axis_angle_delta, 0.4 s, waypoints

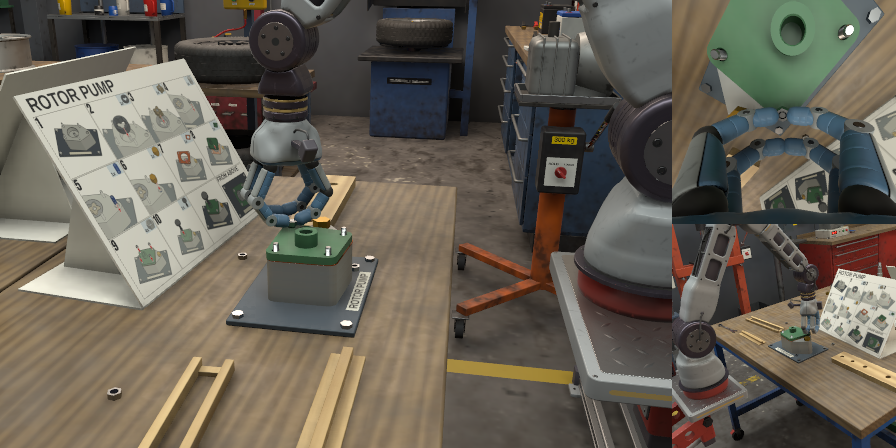R 781 -26 76, 1 0 -100, 80 60 1, 8, tips 18 -12 131, 18 11 130, -18 6 128, -18 -6 128. Base. Camera 554 849 405, 16 -92 -34, -98 -18 1

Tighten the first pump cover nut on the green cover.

position: -1.8 -0.1 -0.1; rotation: 0.01 0.00 -1.00 57.3; gripper: 0.0; thumb: 0.0 0.7 -0.4; index: 0.0 -0.8 -0.3; middle: 0.0 -0.3 -0.1; ring: 0.0 0.3 -0.2
base: 0.0 0.0 0.0
